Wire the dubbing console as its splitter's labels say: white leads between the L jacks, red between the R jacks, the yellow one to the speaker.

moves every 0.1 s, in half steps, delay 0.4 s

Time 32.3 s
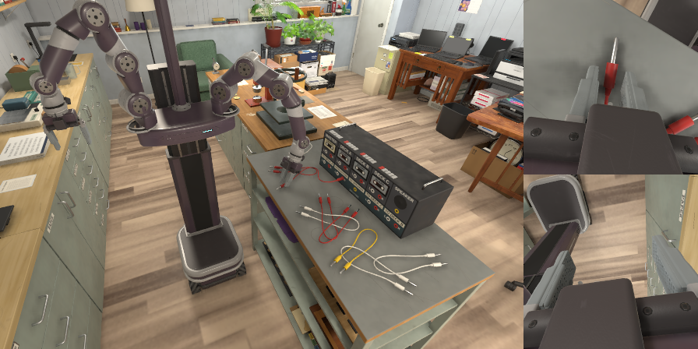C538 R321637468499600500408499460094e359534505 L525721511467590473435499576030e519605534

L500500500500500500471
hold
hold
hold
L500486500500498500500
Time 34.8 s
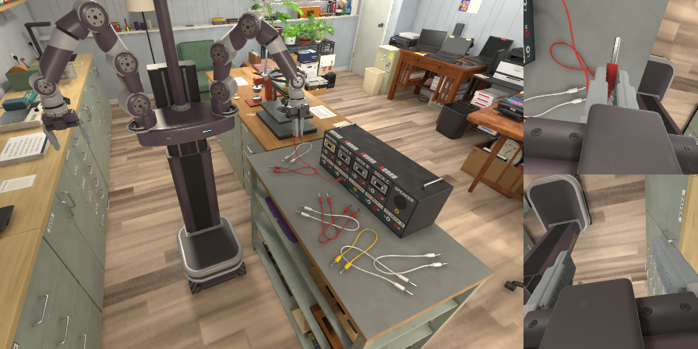C538 R320637468499600500408499460094e359534505 L543654519510598482414499449013e491547542

L560498529499446498500
L557508526499444498500
L550526522499446496500
L538550518499448490500
L527572513500448485500
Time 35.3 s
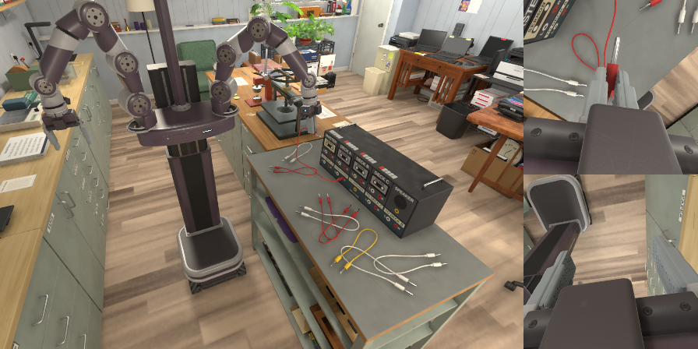C538 R320637468499600500408499460094e359534505 L560654526518598489449499414013e499551543

L517590510502448483500
L512598507501448481500
L512600505501450481500
L509600504503450481500
L505590505503456482500
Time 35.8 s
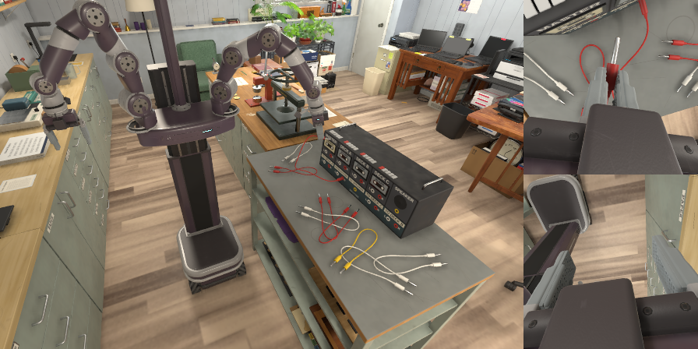C538 R321637469499600500408499460094e359534505 L569669531529596500497501400013e509561540

L505570503504466484500
L502546501504478491500
L498520501501490496500
hold
hold
